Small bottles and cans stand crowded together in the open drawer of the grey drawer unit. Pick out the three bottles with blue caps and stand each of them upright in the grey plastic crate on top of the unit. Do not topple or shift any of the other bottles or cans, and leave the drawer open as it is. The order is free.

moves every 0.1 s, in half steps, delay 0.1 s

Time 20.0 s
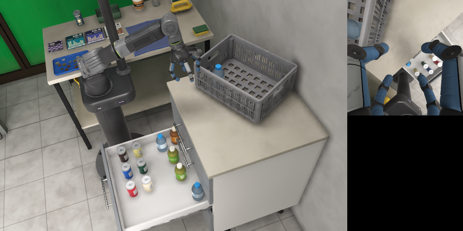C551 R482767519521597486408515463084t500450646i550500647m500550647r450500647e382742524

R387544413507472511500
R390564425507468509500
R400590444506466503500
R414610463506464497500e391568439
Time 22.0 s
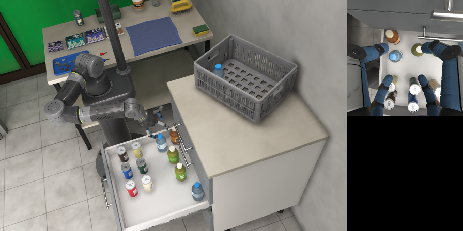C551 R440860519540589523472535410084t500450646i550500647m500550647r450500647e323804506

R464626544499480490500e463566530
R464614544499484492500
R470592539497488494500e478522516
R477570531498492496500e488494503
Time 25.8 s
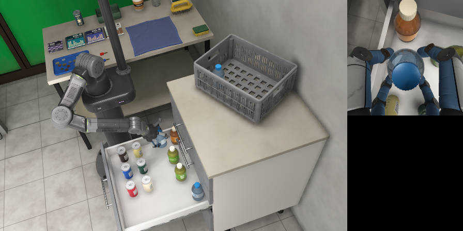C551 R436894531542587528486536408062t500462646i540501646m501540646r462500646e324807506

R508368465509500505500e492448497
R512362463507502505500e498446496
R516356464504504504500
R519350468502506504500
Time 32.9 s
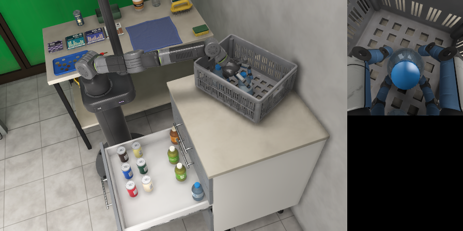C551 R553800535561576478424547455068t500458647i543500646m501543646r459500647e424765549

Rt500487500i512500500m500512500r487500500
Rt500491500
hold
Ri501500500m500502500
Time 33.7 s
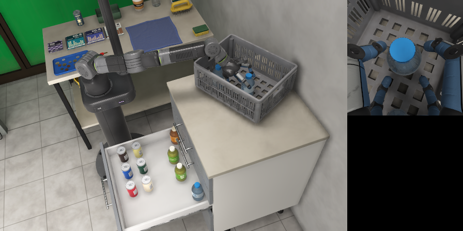C551 R553799535561576478424548455094t500445647i555500646m500555647r445500647e424764550

R490408521497500494500
R485392526497500492500
R481386528497500492500
R481386526497502492500
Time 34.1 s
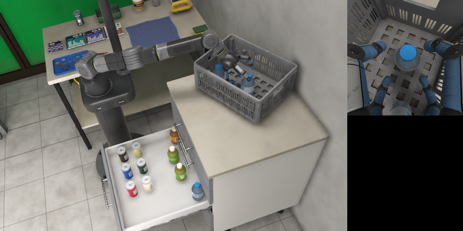C551 R552785538563574477426549455094t500445647i555500646m500555647r445500647e422758552

R482392524497502492500
R486410522497502492500
R488432515
R493458511
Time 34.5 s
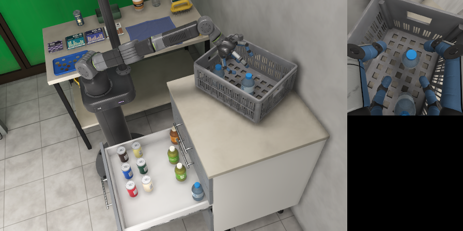C551 R549769541566571475427552455094t500445647i555500646m500555647r445500647e420752555

hold
hold
hold
hold
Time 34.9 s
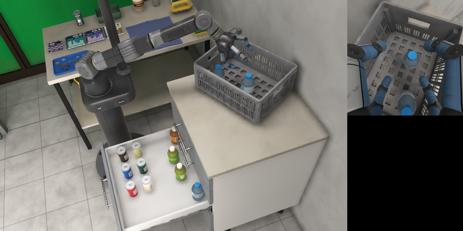C551 R548765543567570475428552455094t500445647i555500646m500555647r445500647e420752556

hold
R484492486500502500500t500495500i505500500m500505500r494500500
R469484471500506498500t500489500i511500500m500511500r489500500
R443470450498510498500t500484500i516500500m500516500r484500500
R425462435498514498500t500485500i518500500m500518500r482500500
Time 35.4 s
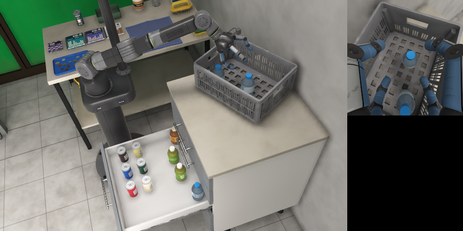C551 R546764540567570474427553456108t500438647i562500647m500562647r438500647e416749551

R407452419498518500500t500485500i518500500m500518500r481500500
R398448412498520500500t500485500i516500500m500516500r484500500
R394446408498522500500t500490500e409448451
R392446407498522500500t500494500
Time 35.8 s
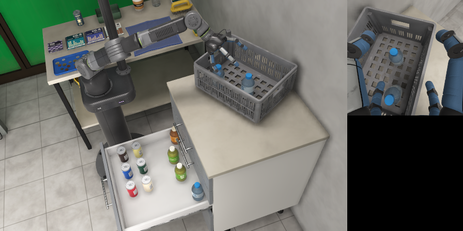C551 R532757528564569467424553462150t500418647i584500647m500584647r416500647e403739542

R392446407498522500500
R392444405496522500500
R392446405498522500500
R392450405496522500500
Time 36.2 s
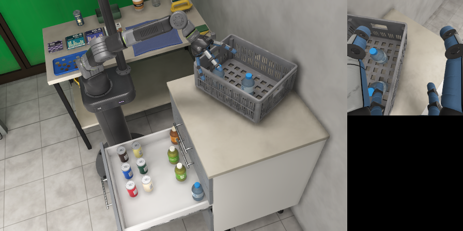C551 R515748513560568458420552470150t500414647i586500647m500586647r414500647e389733538

R389460403498520500500
R389476401498520500500
R391504399498520500500
R395532402498518500500
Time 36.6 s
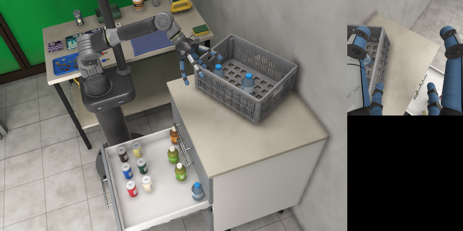C551 R498742498555567451418552479150t500414647i586500647m500586647r414500647e375728536

R406566409498516500500
R417592418500512500500
R433616431e431508477
R443628439502506502500e443512474
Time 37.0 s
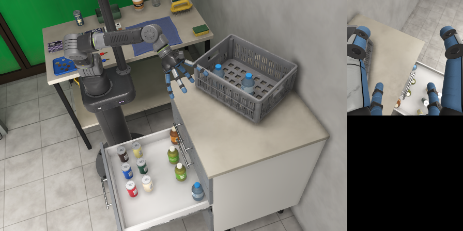C551 R484752484551567446416552485150t500414647i586500647m500586647r414500647e362727534

R452638447e455516474
R457640452e463516476
R459644454e471518477
R461644456502502500500e477520474
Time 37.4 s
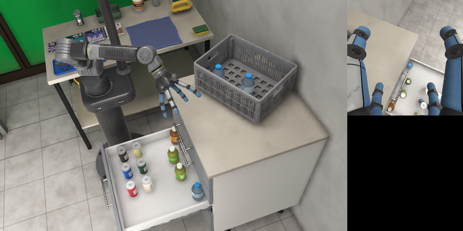C551 R477773476550568446416552487150t500414647i586500647m500586647r414500647e355729530

R461644454e485522473
R461644454502502502500e491526471
R459644454e495530468
R459644456500502502500e498534464
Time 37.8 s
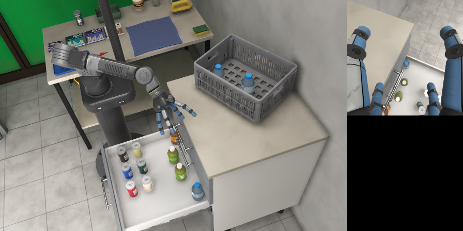C551 R471795468549568446415552488150t500414647i586500647m500586647r414500647e354733526

R461644456
R461644456502502500500
R461644456502502500500
R461644456e498566446
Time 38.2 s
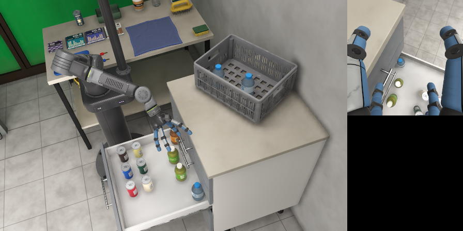C551 R464817461548569445415551489150t500414647i586500647m500586647r414500647e354739519

R461644454500502502500e494578442
R459644454502502502500e490588441
R461642454e488594443
R461642456502502500500e487600447
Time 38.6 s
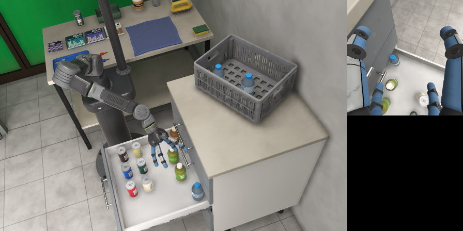C551 R458839454547569446414551491150t500414647i586500647m500586647r414500647e353752510

R463644456502504500500e487608449
R467646457502506498500
R484646461505510491500
R503644470510516483500
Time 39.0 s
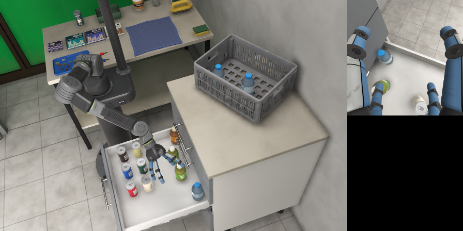C551 R453861447546570446414551493150t500414647i586500647m500586647r414500647e351769503

R526634481515520472500
R543620492519526466500
R556602500520528462500
R563586506520528462500
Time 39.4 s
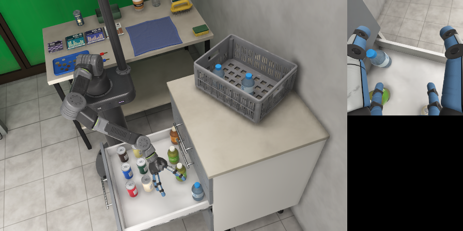C551 R457881444550568446422563506150t500414647i586500647m500586647r414500647e352792499

R557570506519524466500
R547554507515520472500
R529534505510514481500
hold
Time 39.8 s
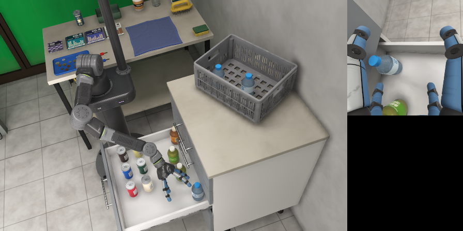C551 R465892445555564446436574522150t500414647i586500647m500586647r414500647e354809501

hold
R502502500
hold
hold
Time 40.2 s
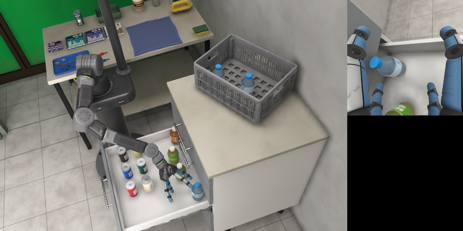C551 R467893445555563445439575525150t500414647i586500647m500586647r414500647e354811501

R512514501
R522526502498500502500
R533538505
R537544504498498502500
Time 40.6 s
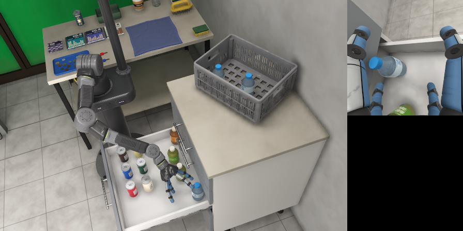C551 R469896445555563445439575524150t500414647i586500647m500586647r414500647e358813502

R538546502
R538548502498498502500
R538548502498500502500
R536544502498502502500e560522518
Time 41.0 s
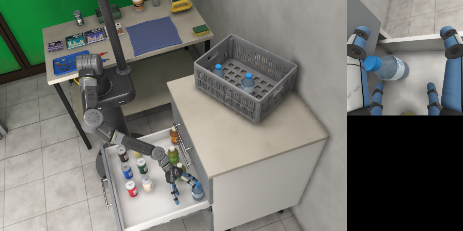C551 R475903446555563445438575523150t500414647i586500647m500586647r414500647e365818504

R532532495496506502500e558512516
R525520489492510503500e556504514
R518510482490512503500e550502513
R514504480490514503500e546502513
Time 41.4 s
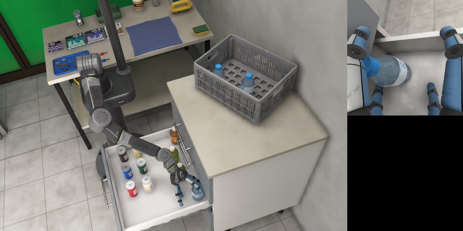C551 R480908444552562441437574524150t500414647i586500647m500586647r414500647e374819506

R512502479490514503500e542504514
R510500479490516503500
R510502479490516503500
R508500479490514503500e544504518
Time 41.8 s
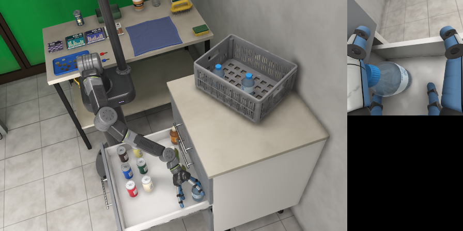C551 R481908441546560434438575525150t500414647i586500647m500586647r414500647e380820508

R502498480491510507500e533494511
R492496483493502509500e520482502
R482492484495496511500
R475492489497492512500
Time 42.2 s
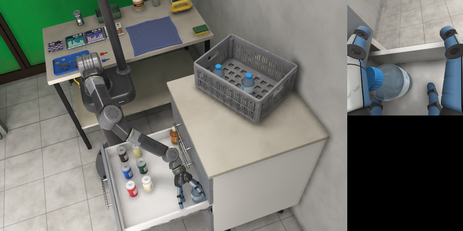C551 R480907438542559430436573523150t500414647i586500647m500586647r414500647e384819509

R471492491497490514500
R471492491497490514500
R471494491499488514500
R471492489499488512500
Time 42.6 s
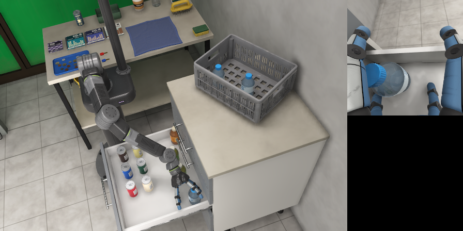C551 R476906436541561432430569519150t500414647i586500647m500586647r414500647e381815507

R471492491499488512500
R473494493499488512500
R479496494
R485498495501496506500
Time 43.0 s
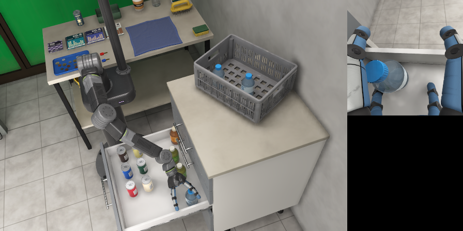C551 R472905435541563434425564514150t500414647i586500647m500586647r414500647e378811505

R494498499
hold
hold
hold
R505502506502498504500t500506500i494500500m500494500r506500500
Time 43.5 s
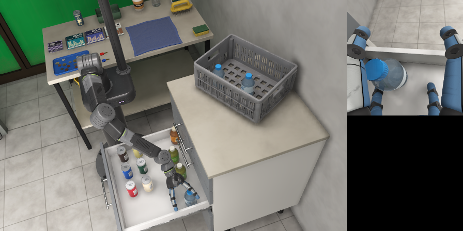C551 R471905435541564435424563514150t500414647i586500647m500586647r414500647e378810504

R509502511507496505500t500511500i489500500m500488500r511500500
R514502517509494507500t500511500i489500500r511500500
R514502517509494507500t500509499i489500499m500490499r510500499
R514504515509494509500t500506499i489500499m500490499r510500499
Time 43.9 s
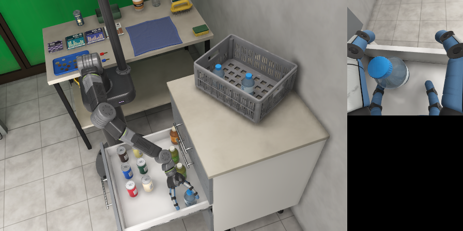C551 R472905437541567437422561514133t500425647i575500647m500575647r425500647e380808505

R511504513509494509500t500505500i489500500m500489500r510500500
R513504511507494509500t500506500i488500500m500488500r511500500
R509502509507494509500t500507500i487500500m500488500r512500500
R509502507505494510500t500508500i488500500m500488500r511500500
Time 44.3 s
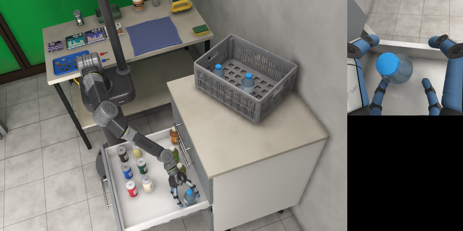C551 R474906439539571441419556514113t500433647i561500647m500562647r438500647e383806506

R511500507505494508500t500508500i495500500m500495500r505500500
R509502507505494508500t500508500i496500500m500495500r505500500
R509502505505494506500t500509500
R507502507505494506500t500499500i495500500m500495500r504500500
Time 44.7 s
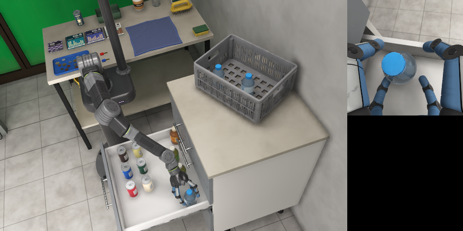C551 R476907440538574445416553513094t500443647i553500646m500553647r446500647e386805506

R507500505t500506499i486500498m500485498r515500498
R504500504502498504500t500503500i501500500m499500500r501500500
R504500504502498504500t500509499i494500499m500493499r508500499
R504502504502498504500t500501501i507500501m500507501r494500501
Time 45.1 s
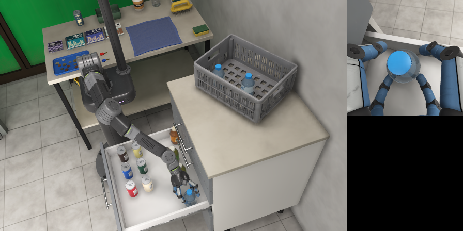C551 R476907441537576447415550512081t500448646i546500646m500546646r454500646e387805507

Rt500499500
R504502504502496502500
R502502504502496504500t500499500m500503500
R502502504504496504500
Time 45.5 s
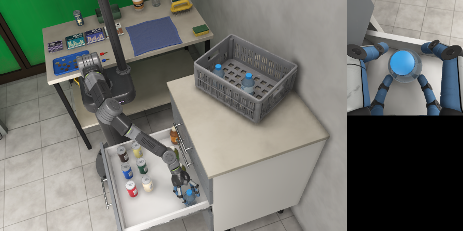C551 R477907441537577448414549511086t500448646i551500647m500550647r450500647e388805507

R502502502503496506500
R502504502503494506500
R502506502503490508500t500503500i497500500m500497500r503500500
R502508500503488512500t500505500i495500500m500495500r505500500
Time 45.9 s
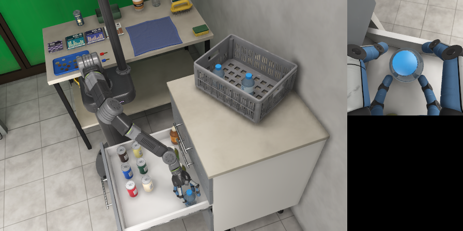C551 R477908442536579450412546510087t500448647i551500647m500551647r449500647e389805508

R502508498503486514500t500505500m500495500
Rt500505500i495500500m500495500r505500500
Rt500505500i495500500m500495500r505500500
R502502500500496502500t500505500i495500500m500495500r506500500
